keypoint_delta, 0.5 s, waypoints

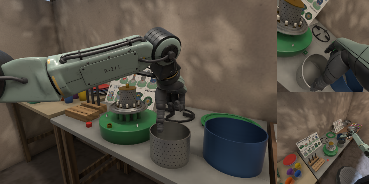R 89 220 484, -1 100 0, 46 0 89, 82, tips 19 -13 147, 19 125 148, 8 52 89, -13 48 79. Base. Camera 357, -1 25 97, 100 3 0

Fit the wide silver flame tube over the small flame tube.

R502510498498499494503500502t500501501i500500500m500499500r500500500 B500500500
